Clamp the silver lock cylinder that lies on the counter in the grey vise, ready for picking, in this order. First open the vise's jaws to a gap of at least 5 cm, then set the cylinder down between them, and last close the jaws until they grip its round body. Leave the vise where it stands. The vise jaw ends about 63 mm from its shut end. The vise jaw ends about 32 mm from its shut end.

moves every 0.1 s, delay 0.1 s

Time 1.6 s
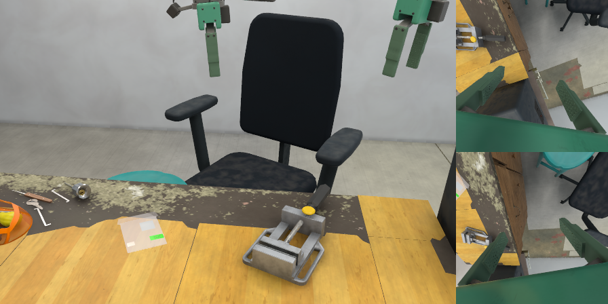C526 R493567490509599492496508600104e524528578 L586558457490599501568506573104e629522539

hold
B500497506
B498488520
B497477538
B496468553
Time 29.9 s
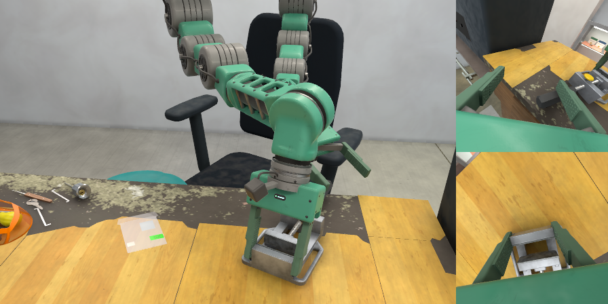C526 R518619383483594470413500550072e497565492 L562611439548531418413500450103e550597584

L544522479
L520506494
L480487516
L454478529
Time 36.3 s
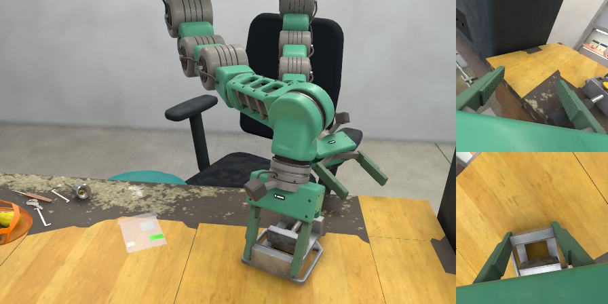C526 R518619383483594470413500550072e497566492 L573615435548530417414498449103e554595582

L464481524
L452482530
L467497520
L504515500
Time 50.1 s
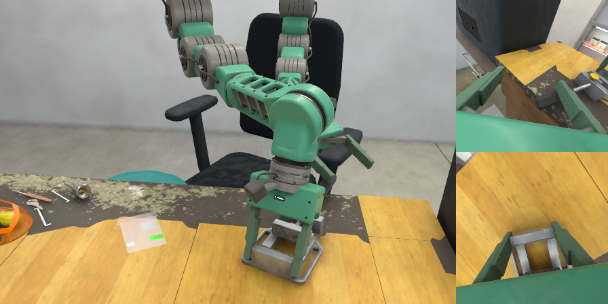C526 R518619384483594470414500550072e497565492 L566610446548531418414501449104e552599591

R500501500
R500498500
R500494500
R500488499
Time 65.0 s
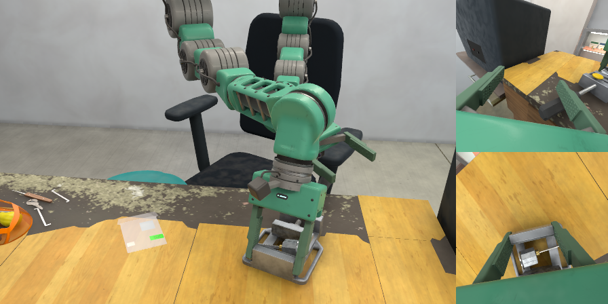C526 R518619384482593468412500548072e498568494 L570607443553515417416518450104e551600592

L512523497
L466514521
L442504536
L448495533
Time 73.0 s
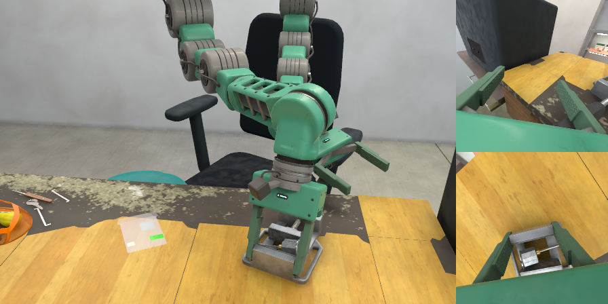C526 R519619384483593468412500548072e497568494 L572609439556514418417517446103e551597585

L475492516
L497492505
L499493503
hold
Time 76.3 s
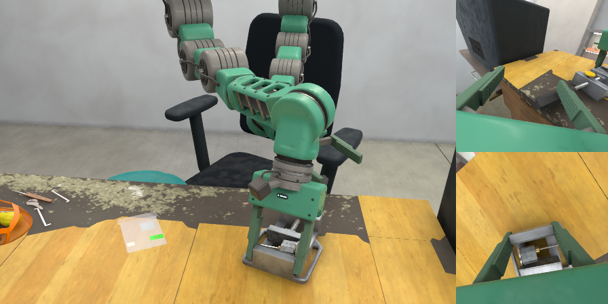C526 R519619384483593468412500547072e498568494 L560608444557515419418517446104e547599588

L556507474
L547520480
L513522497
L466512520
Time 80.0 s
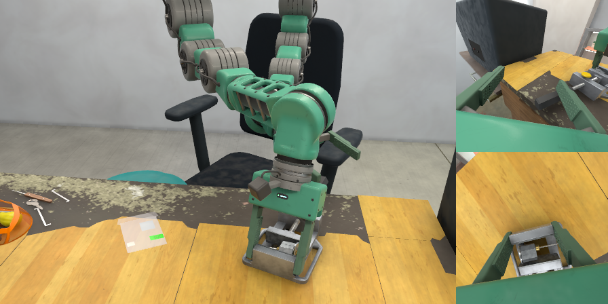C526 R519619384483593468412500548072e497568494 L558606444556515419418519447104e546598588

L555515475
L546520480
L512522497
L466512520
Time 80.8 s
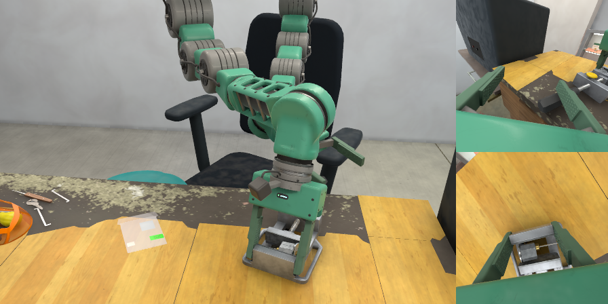C526 R519619384483593468412500547072e498568494 L559608444557515419418517446104e546598588

L557508474
L547519480
L513522497
L466512519
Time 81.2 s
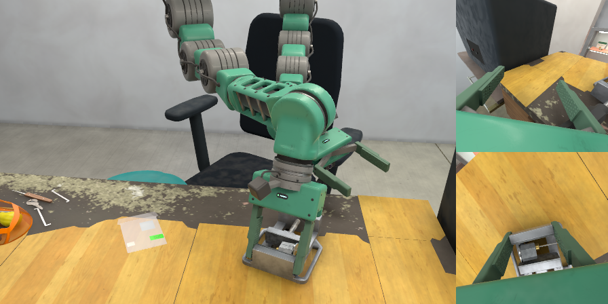C526 R519619384483593468412500548072e497569494 L574610436557515419418519446104e551595582

L439504533
L446496530
L479494514
L527500490
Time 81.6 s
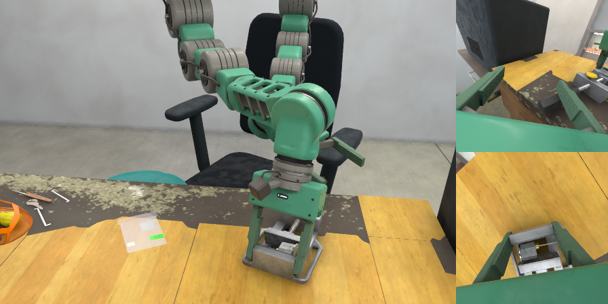C526 R519619384483593468412500547072e498568494 L559608443557515419418517446104e546598587

L556508474
L547519480
L512521497
L466513519
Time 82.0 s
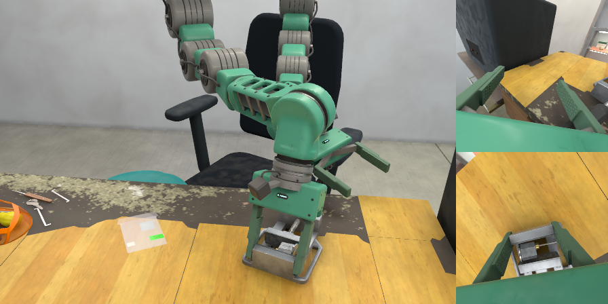C526 R519619384483593468412500548072e497569494 L573609436557515419418519446104e551594581

L439504534
L446496531
L479494514
L527500489
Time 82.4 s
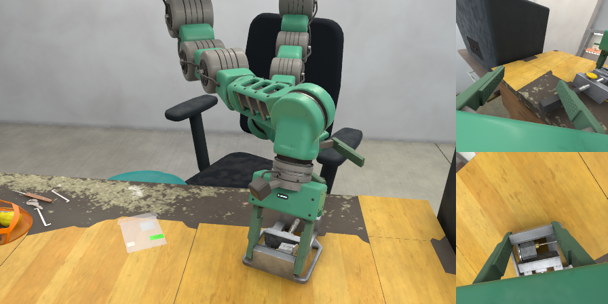C526 R519619384483593468412500547072e497568494 L558608443557514419418517446104e546598587

L556508474
L546519480
L513521497
L466512519
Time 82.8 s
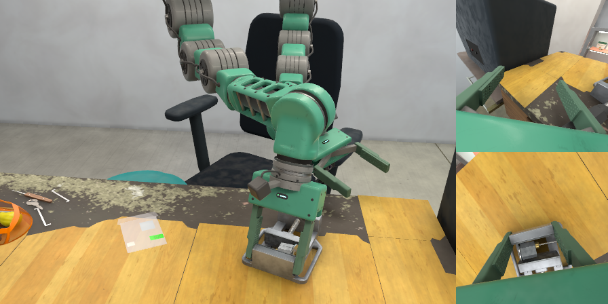C526 R519619384483593468412500548072e497569494 L573609435557515419418519446104e551594581

L438504534
L446496531
L479495514
L527500489
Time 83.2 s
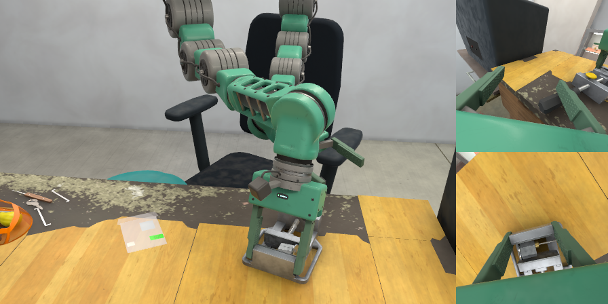C526 R519619384483593468412500547072e497568494 L558608443557515419418517446104e546597587

L555508474
L547519480
L513522497
L465512520
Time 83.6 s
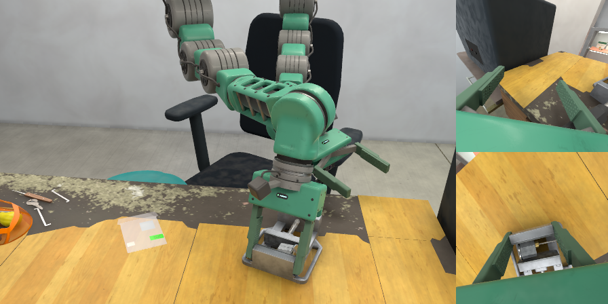C526 R519619384483593468412500548072e497569494 L573610435557515419418519446104e551594580

L438504534
L445497531
L478494515
L527500490
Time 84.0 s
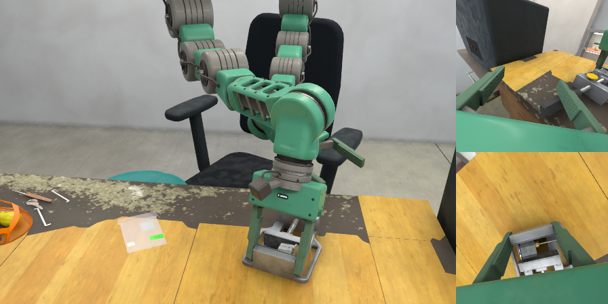C526 R519619384483593468412500547072e497568494 L558608442557515419418517446104e546597586

L556508474
L547519479
L513521496
L472514517
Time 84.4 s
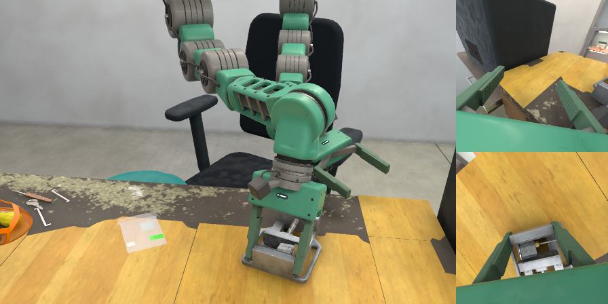C526 R518619384483593468412500548072e497569494 L571609435557515419418519446104e551593580

L450508529
L454507527
L473511517
hold
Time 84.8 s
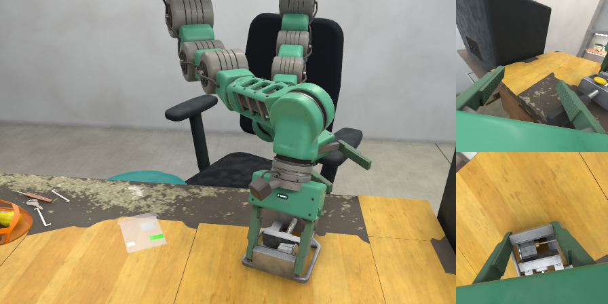C526 R519619384483593468411500545072e497569494 L562608440557514419418516445103e547596585

L493513507
hold
hold
hold
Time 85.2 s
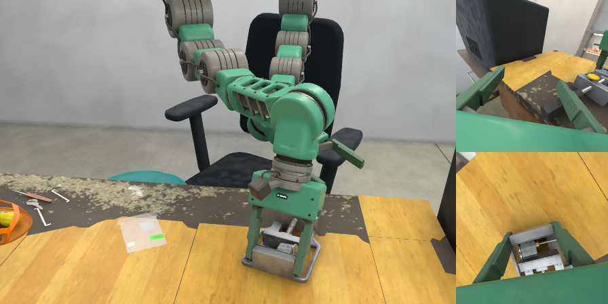C526 R519619384483593468411500546072e497569494 L560609441557514419418516446103e546597585

hold
L499504505
L503497503503500499500
L521499496502498499500
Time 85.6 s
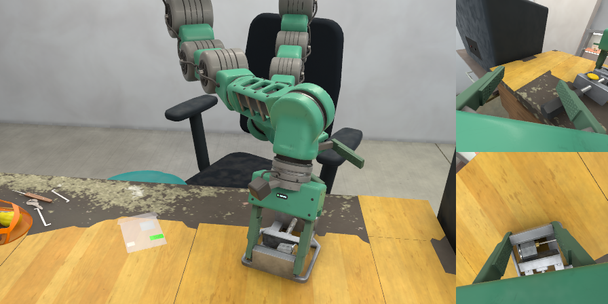C526 R519619384483593468412500547072e497569494 L560608441556515419418517446104e547597585

L537505490501496499500
L530516492501496499500
L505520502
L471513516
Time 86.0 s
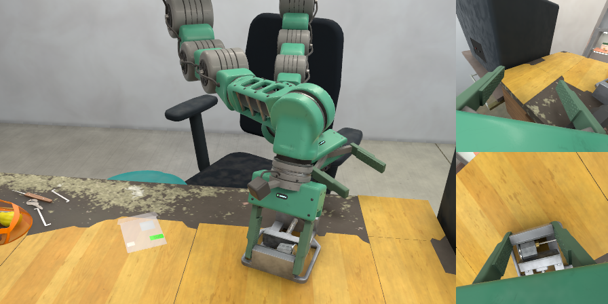C526 R518619384483593468412500548072e497569494 L571610437560515421420518442103e549593581

L449508527
L453508525
L474512516
L491512508
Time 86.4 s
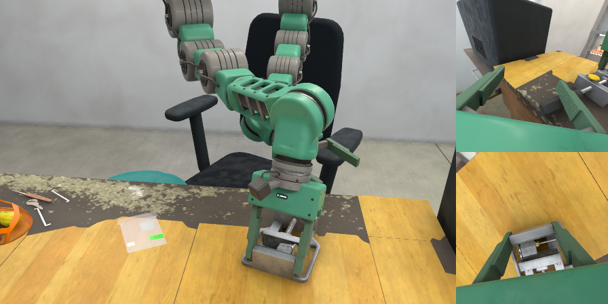C526 R519619384484593468411500546072e497569494 L558609442561514422421516441103e545595584

hold
hold
R497524508502505499516 L494507507
R498521507502504499500 L495501507
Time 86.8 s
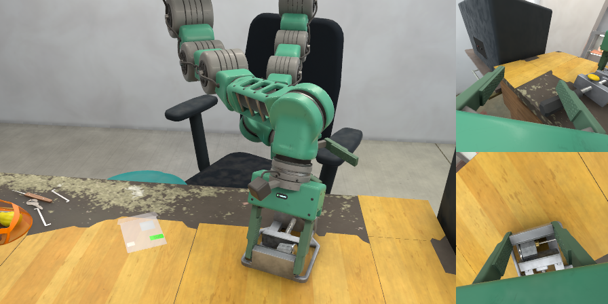C526 R519619384483593468411500546072e497569494 L558608442561513422421517441103e544595584

R499512504501503499500 L498493509
R499503501501501500500 L504487512
R499500500500501500500e500494497 L514486523e510519522
R499497499e500497500 L522492535
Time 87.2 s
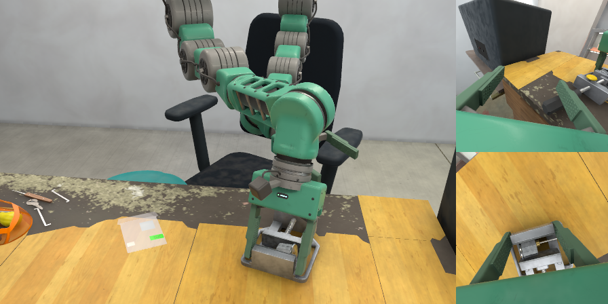C526 R519619384483593468411500546077e497568494 L558606445560515422420519442104e545597586

R499486500 L527497545
R501472500 L531495549
R502462501500500499500 L532495549
R502459504500499499460 L531495549e515522548
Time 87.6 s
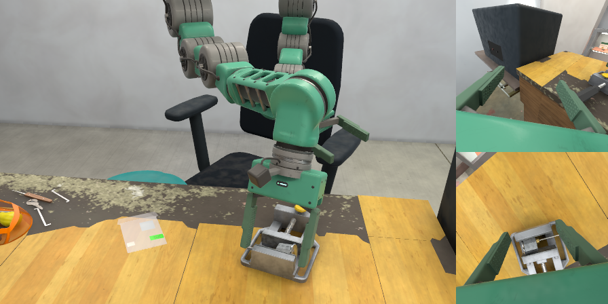C526 R518612384483593468411500546088e497565493 L570603464560516421420519443104e551607602

R506468516501499497460 L526496542e512517541
R511484529501499495460 L520498533e509511531
R517495542502498492500 L512498519e505504518
R520500550502497491500 L506501509e502502508
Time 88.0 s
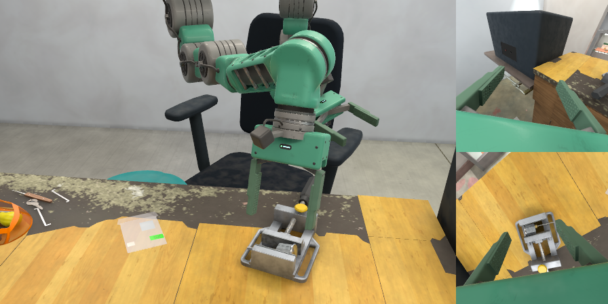C526 R522601392489594468411505545088e497564497 L579601479560515421420519443104e556614618

R522501556503497489460 Le500501502
R523502559503497489466 L500500500
R525502562503497488500
R525503562504497488500e491525540 Le500499500
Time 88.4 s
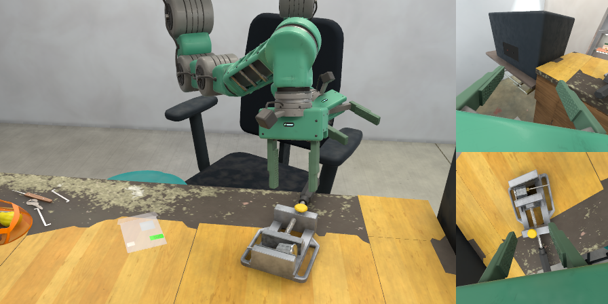C526 R530600414504595470411517541056e494576511 L580601480560515421420519443104e557614620

R524506560504497489500
R522511554503497490500
R517515543503498492500
R511517528503499495500
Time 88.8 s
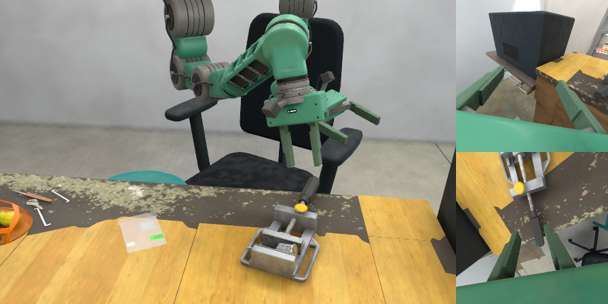C526 R540603437519594473412529538044e490586527 L580601480560515422420519443104e557614620

R506513514
R503508504501500499500
R501504501
hold
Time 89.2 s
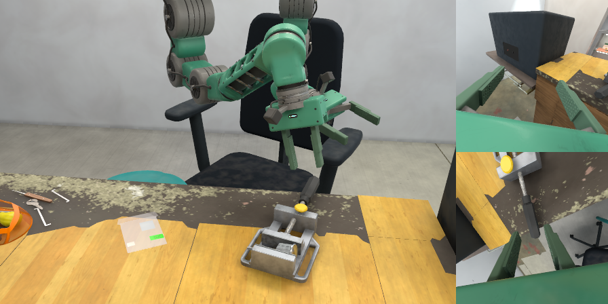C526 R542607442522594475413531539044e488590533 L580601480560515422420519443104e557614620

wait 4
L500499499
L501499497
L501499497
hold
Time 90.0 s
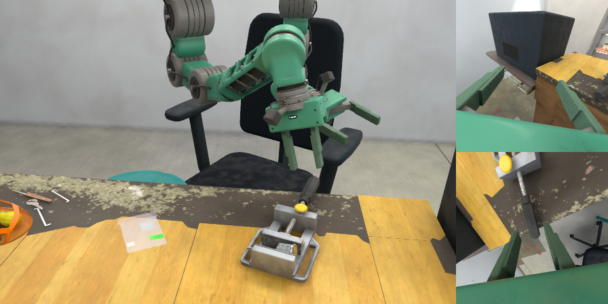C526 R542608442522594475413531539044e488590533 L580601480560515422420519443104e557614620

hold
hold
R500502499
R501505499
R502512497
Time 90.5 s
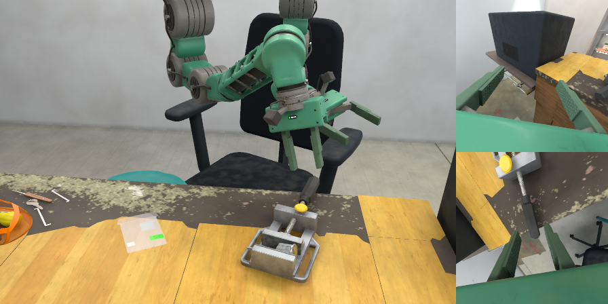C526 R542608442522594475413531539044e488590533 L580601479560515422420519443104e557614620

R504518496500500500460
R505523495500500500460
R506523495499500500460
R504519496
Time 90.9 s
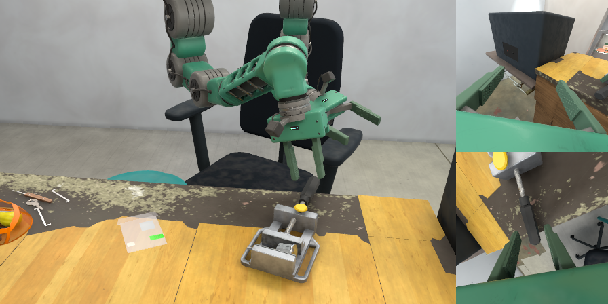C526 R543614441522594475413531539044e488592533 L580601479560515422420519443104e557614620

R503514497
R501507499500500499460
R501503500
hold
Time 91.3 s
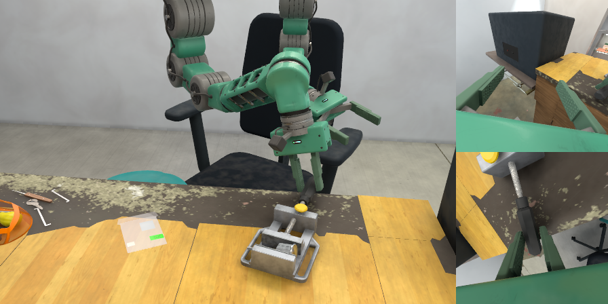C526 R544620439522594475413531539025e489594533 L580601479560515422420519443104e557614620

L500500500
hold
hold
hold
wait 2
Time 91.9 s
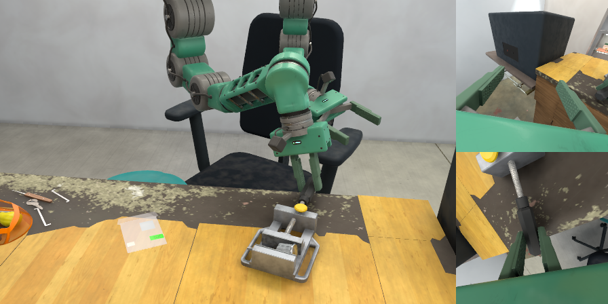C526 R544620439523594475413531539024e488594534 L580600479560515422420519443104e557614620

R500500500499501498500
R501500500498501495500
R501500499496501492500
R499500501501500502500
hold
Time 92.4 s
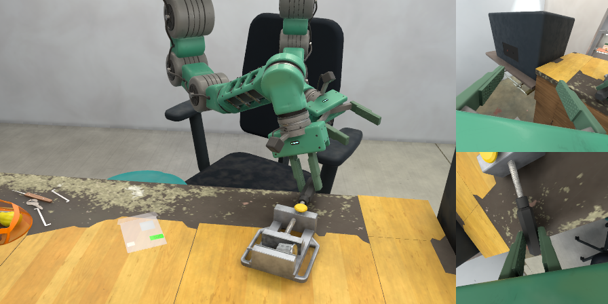C526 R545620439528592472415537538024e487596535 L580600479560515422420519443104e557614620

hold
R500500500
hold
R500500500500500499500
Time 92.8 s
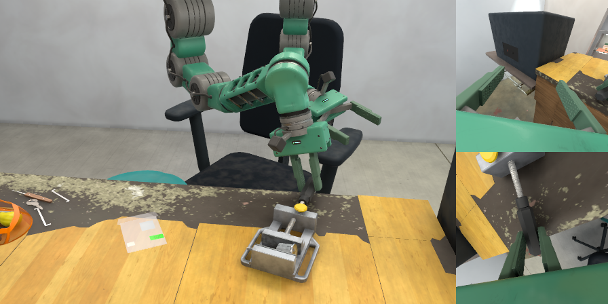C526 R544620440523594474413532539024e488594534 L580600479560515422420519443104e557614620

R501500500499500498500
R501500500498500496500
R501500499497500493500
R501500499496500491500
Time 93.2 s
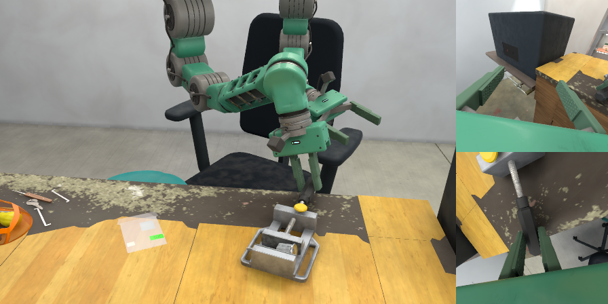C526 R544620439525593474414534538024e488595534 L580600479560515422420519443104e557614620

R501500499496500492500
R501500500497500494500
R501500500498501495500
R500500500500500500500
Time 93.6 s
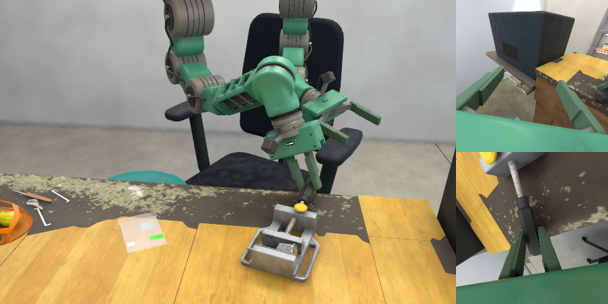C526 R545620439534589470418544536024e485598538 L580601479560515422420519443104e557614620

hold
hold
hold
hold
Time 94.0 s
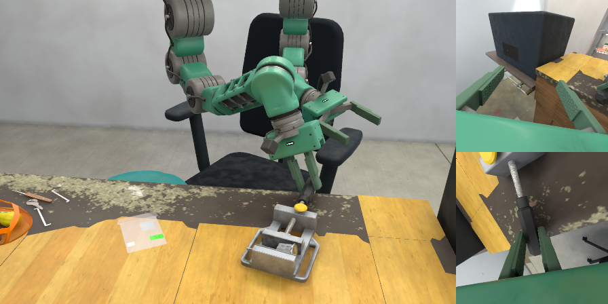C526 R545620439534589470418544536024e485598538 L580600479560515422420519443104e557614620

R500500500500500500510
R500500500500500500508
hold
hold
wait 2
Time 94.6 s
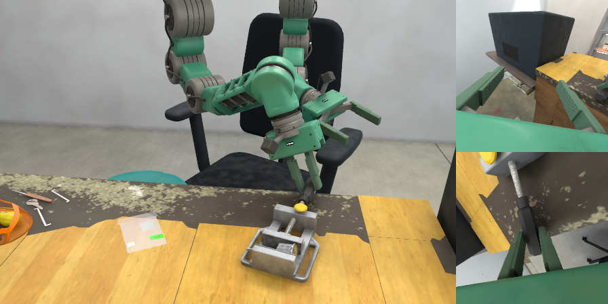C526 R545620439534589470418543536029e485598538 L580600479560515422420519443104e557614620

hold
R500499500
R500498501
R497491503
R494482505500500500540
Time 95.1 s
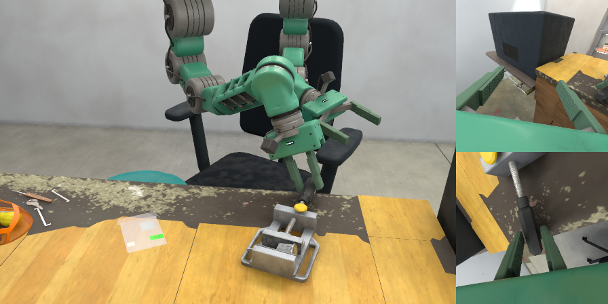C526 R545620439534589470418544536032e485598538 L580600479560515422420519443104e557614620

R490470507500500501540
R488462508501500502540
R488457508502500503540e504487490
R489456506502500504540e506487484
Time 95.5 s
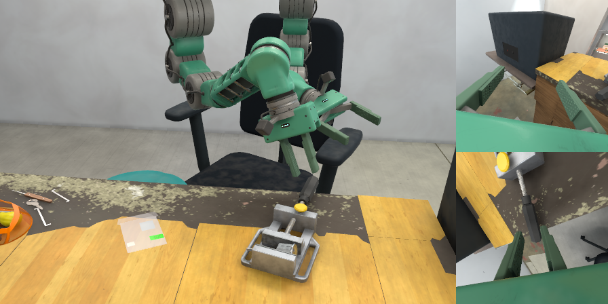C526 R541609442533589470417543536032e484594538 L580601479560515422420519443104e557614620

R492464504502500504540e507488486
R495476502502500503540e505488491
R497491502501500502540e502494495
R499497501500500501540
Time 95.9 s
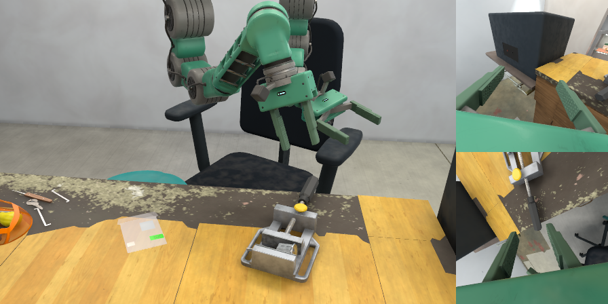C526 R538595444529592472415538537058e487590533 L580600479560515422420519443104e557614619

R500500500500500500537
hold
hold
hold
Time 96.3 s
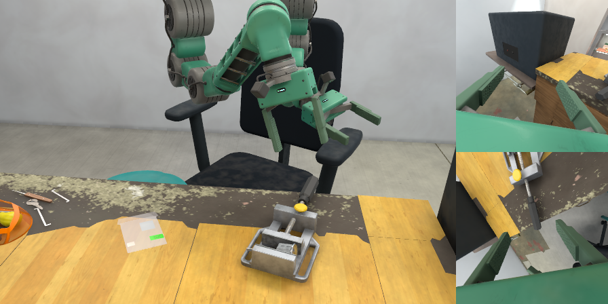C526 R538594444528592472415537537089e487589533 L580601479560515422420519443104e557614620

hold
hold
hold
hold
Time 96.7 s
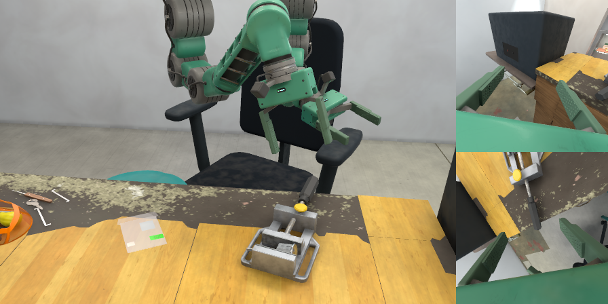C526 R538594444528592472415537537104e487589533 L580600479560515422420519443104e557614620

hold
hold
hold
hold
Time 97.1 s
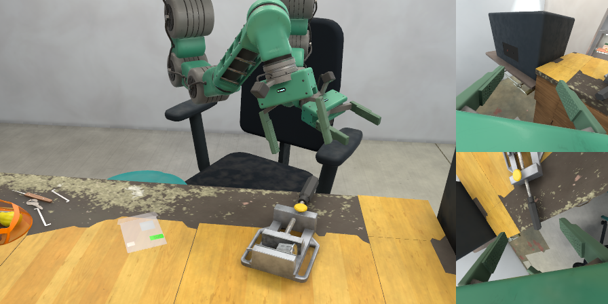C526 R538594444528592472415537537104e487589533 L580601479560515422420519443104e557614620

done
